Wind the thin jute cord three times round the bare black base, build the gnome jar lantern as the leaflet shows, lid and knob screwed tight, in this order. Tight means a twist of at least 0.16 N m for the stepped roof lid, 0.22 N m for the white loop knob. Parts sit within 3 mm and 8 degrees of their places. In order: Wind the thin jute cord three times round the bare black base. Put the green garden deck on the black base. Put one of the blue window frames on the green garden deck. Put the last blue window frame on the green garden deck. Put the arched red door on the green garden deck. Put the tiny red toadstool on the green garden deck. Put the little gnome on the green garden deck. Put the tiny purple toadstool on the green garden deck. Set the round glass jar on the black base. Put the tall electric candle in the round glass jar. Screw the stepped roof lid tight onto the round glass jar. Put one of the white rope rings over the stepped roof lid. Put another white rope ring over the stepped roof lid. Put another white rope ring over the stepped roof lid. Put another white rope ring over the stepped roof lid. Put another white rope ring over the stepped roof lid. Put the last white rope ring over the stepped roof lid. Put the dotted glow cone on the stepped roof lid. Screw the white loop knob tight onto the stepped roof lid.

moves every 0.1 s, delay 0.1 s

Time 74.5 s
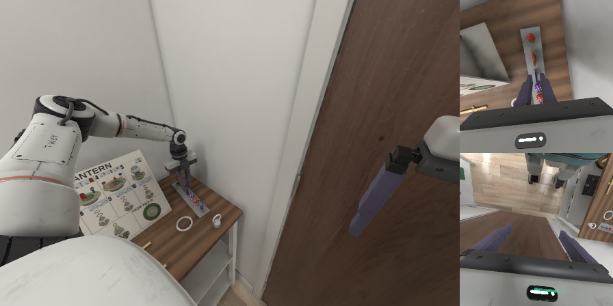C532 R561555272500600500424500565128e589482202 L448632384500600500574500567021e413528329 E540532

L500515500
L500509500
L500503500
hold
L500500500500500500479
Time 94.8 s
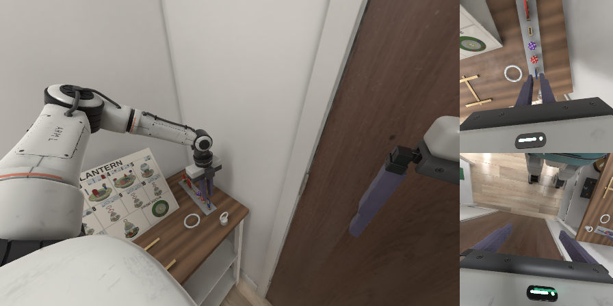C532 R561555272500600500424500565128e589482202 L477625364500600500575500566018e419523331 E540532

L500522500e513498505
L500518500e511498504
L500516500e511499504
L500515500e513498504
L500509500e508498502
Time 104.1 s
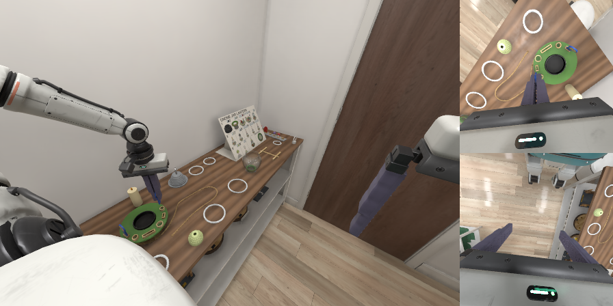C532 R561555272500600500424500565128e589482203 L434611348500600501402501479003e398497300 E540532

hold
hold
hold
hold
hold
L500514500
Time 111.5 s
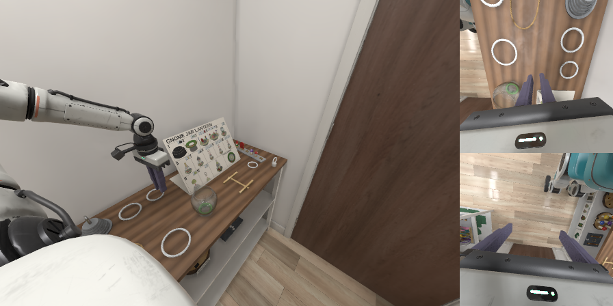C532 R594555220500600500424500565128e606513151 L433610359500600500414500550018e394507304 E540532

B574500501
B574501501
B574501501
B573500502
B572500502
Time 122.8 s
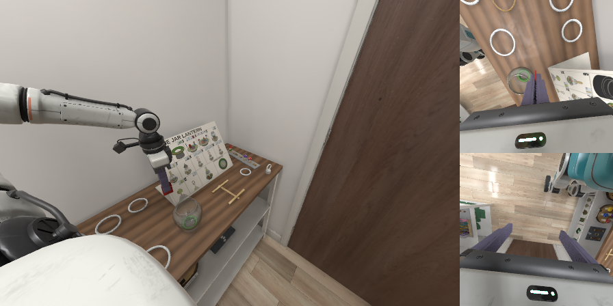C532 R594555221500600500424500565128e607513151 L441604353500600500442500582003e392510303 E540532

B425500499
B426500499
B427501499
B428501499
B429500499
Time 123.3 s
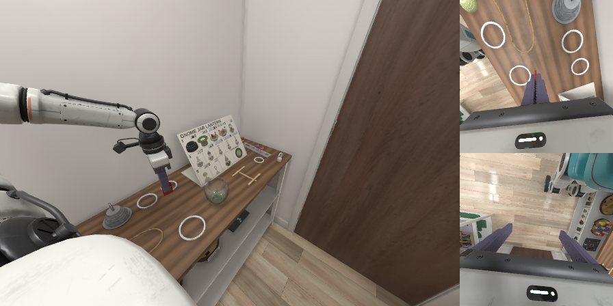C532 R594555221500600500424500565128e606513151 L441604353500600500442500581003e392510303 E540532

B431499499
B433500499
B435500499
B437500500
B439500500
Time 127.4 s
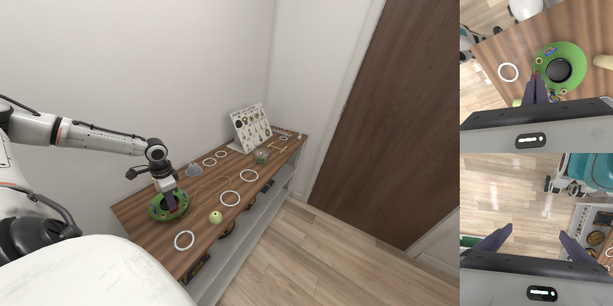C532 R594555220500600500424500565128e607513151 L443627350500600500441500581003e393520310 E540532

hold
hold
L500503500
L500506500
L500509500
L500509500
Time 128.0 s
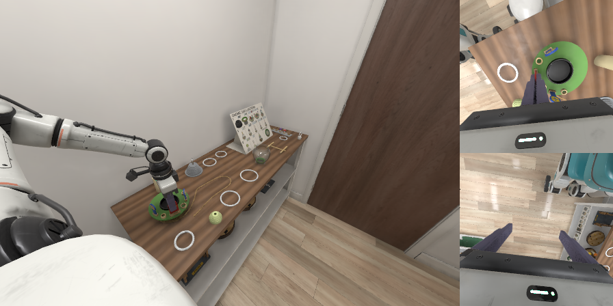C532 R594555220500600500424500565128e606513151 L443628350500600500441500581003e393521311 E540532

L500506500
hold
hold
hold
L500500500500500500515
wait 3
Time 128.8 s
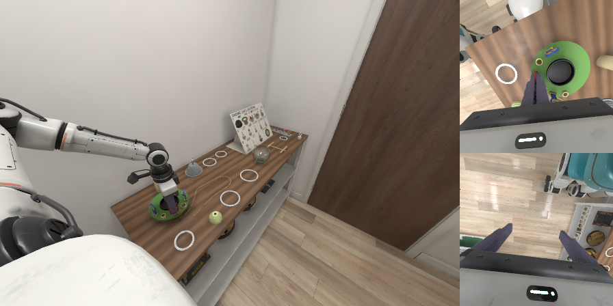C532 R594555220500600500424500565128e607513151 L443631350500600500441500581003e393523311 E540532

hold
hold
L500489500
L500470500
L501461502500505500503
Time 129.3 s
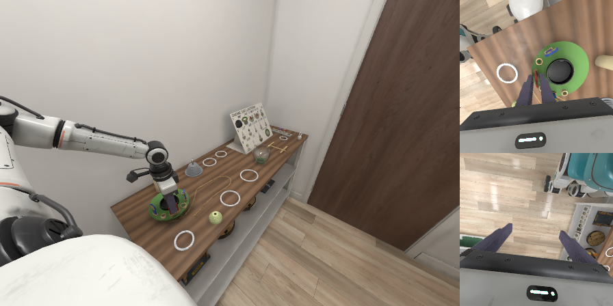C532 R594555220500600500424500565128e607513151 L443627350500600500441500581018e393522311 E540532

L503466504500513500500
L506477508499526500506
L510487512499540500500
L512493514500548500505
L512494515500550500500
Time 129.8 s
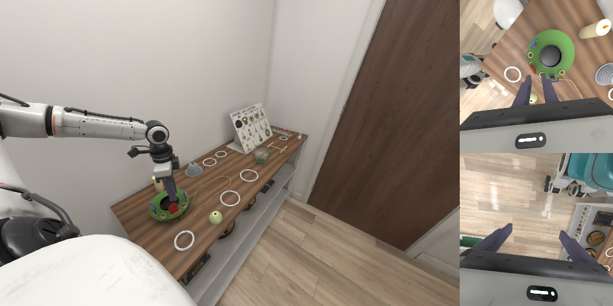C532 R594555220500600500424500565128e607513151 L447613354500600500484500599032e392519309 E540532

L512494515500550500506
L512495515501549500500
L510495513501543500500
L508496510500533500500
L505498507500520500500
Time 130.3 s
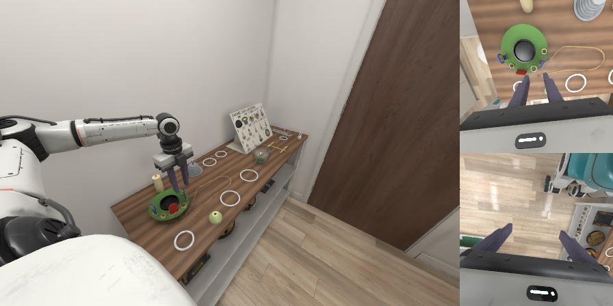C532 R594555220500600500424500565128e606513151 L453610362500600500566500575038e393535315 E540532

L502499503501508500500
L501499500501502500503
hold
hold
hold
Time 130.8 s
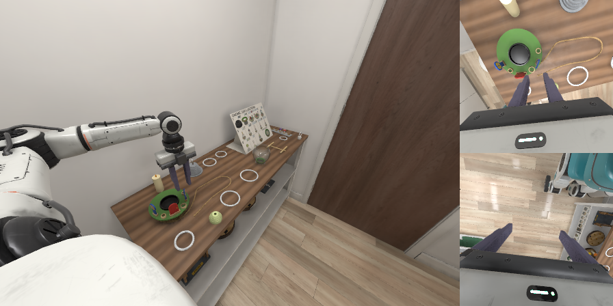C532 R594555220500600500424500565128e606513151 L454610363500600500575500567041e394541316 E540532

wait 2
B501500500
B505500500
B509500500
B514500500
B519500500
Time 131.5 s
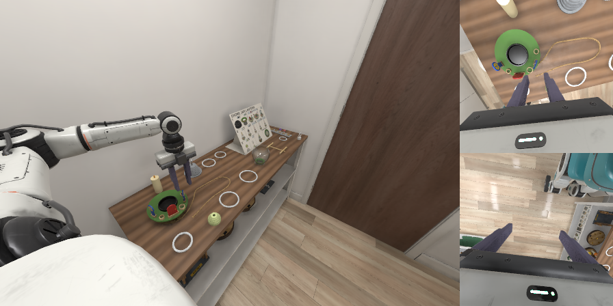C532 R594555221500600500424500565128e606513150 L454610363500600500574499567041e394540316 E540532

B524500501
B529500501
B533500500
B537500500
B541500501
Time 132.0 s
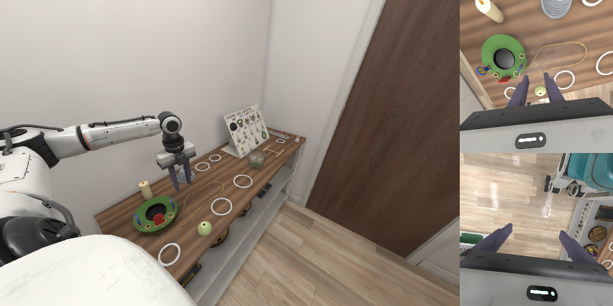C532 R594555221500600500424500565128e605513149 L454610363500600500574499567041e393540315 E540532

B545500501
B549500501
B552500501
B555500501
B559500500
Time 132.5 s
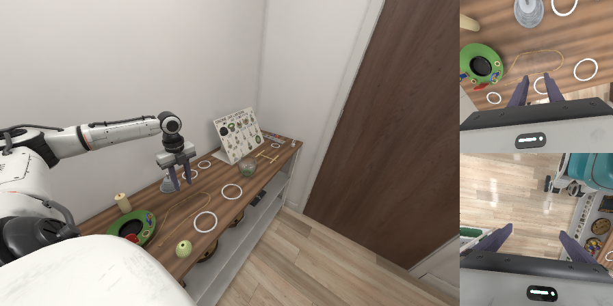C532 R594555221500600500424500565128e605513148 L454610363500600500574500567041e393540314 E540532

B562500500
B564500501
B566500501
B569500501
B571500501
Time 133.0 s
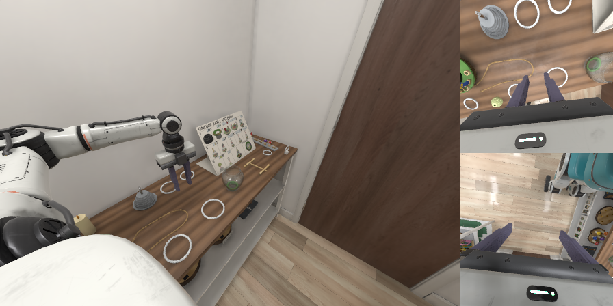C532 R594555221500600500424500565128e604513148 L454610363500600500574499567041e392541314 E540532

B572500501
B572500501
B573500501
B574500501
B575501501
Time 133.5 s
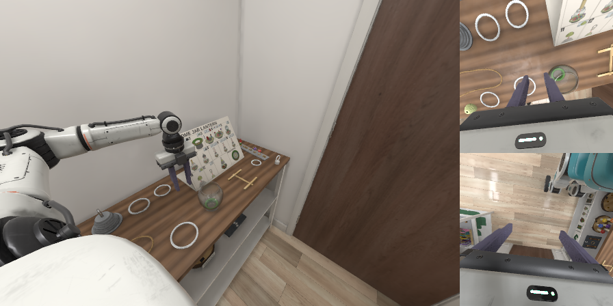C532 R594555221500600500424500565128e604513148 L454610363500600500574499567041e392541313 E540532

B574501501
B573500501
B573500502
L500500500 B572500502
B570500501
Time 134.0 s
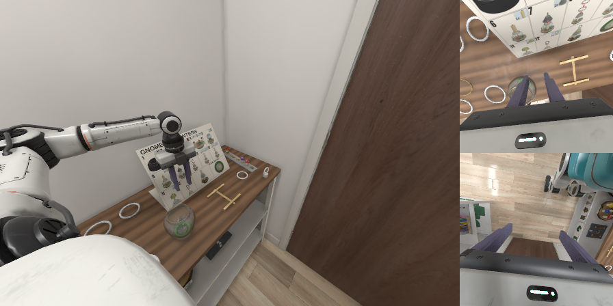C532 R594555221500600500424500565128e604513148 L454609363500600500574500567041e392541314 E540532

B568500500
B567500501
B565500501
B562500501
B558500501
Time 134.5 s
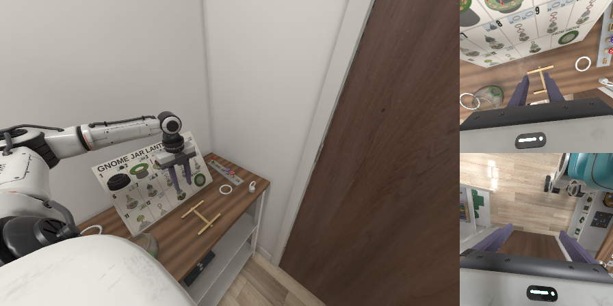C532 R594555220500600500424500565128e604513148 L453610363500600500574500567041e392541314 E540532

B555500501
B552500501
B549500501
B545500500
B541500500
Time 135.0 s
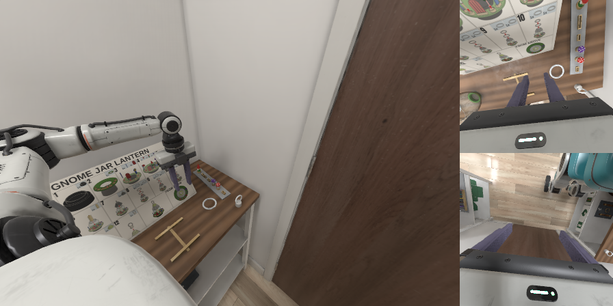C532 R594555220500600500424500565128e605513149 L453610363500600500574500567041e393541314 E540532

B537500501
B532500501
B528500500
B524500500
B519500500
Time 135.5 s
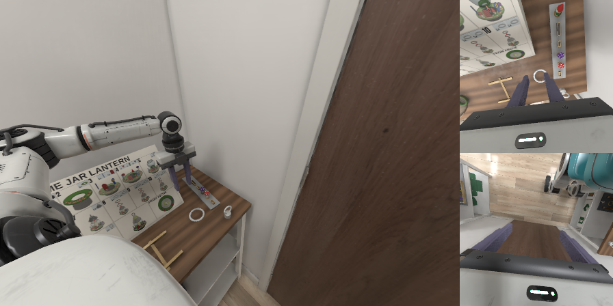C532 R594555220500600500424500565128e606513150 L453610363500600500574500567041e394541315 E540532

B514500500
B509500500
hold
hold
hold
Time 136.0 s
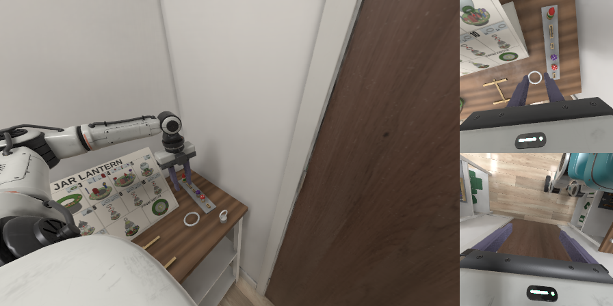C532 R594555220500600500424500565128e606513151 L453610363500600500574500567041e394541316 E540532

hold
hold
L511508507
L523516514
L533524520500499500500
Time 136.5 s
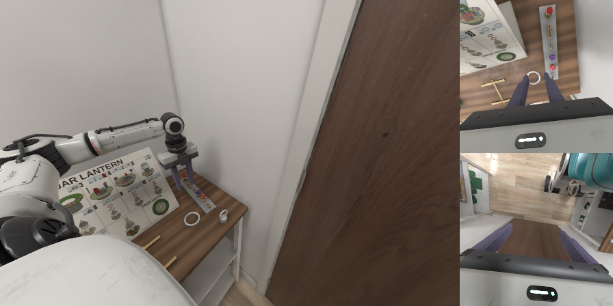C532 R594555221500600500424500565128e607513151 L457612365501600500575499567041e396547318 E540532

L538526522500499501500
L529526515
L514524508
L504515503
L501505501
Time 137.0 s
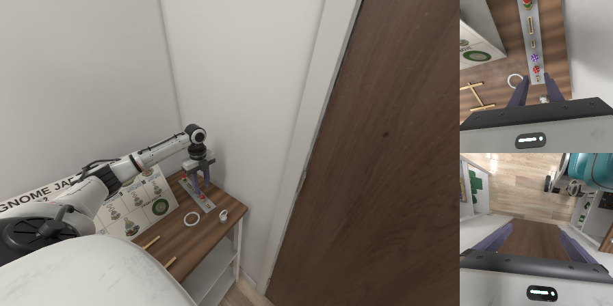C532 R594555220500600500424500565128e606513151 L470625373500600499574501567041e414569325 E540532

hold
L500500500
hold
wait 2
L497510503500501500500
L495520505500502500500
